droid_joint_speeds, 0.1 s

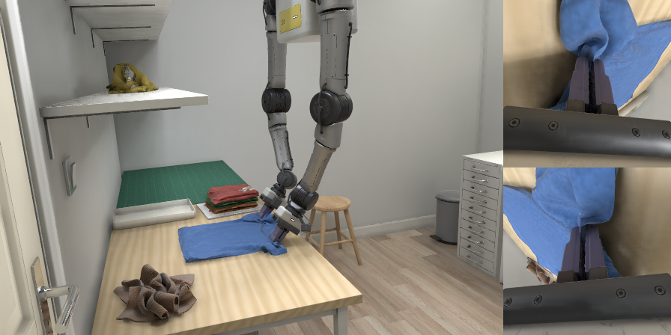R joints 5 7 -98 33 -53 -45 53, 186 -133 27, 63 0 -78, -78 1 -63, 3. L joints -1 2 -62 29 -82 -34 46, 214 116 28, 63 -1 -77, 77 0 63, 3. Torso joints 764. Base. Camera 604 1384 576, -24 -95 -22, -96 26 -6

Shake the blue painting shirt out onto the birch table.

[-0.07, 0.05, -0.02, 0.01, -0.07, -0.01, 0.11, 1.00, -0.11, 0.09, -0.03, 0.11, -0.04, -0.06, 0.05, 1.00, 0.000, 0.000, 0.000, 0.00]
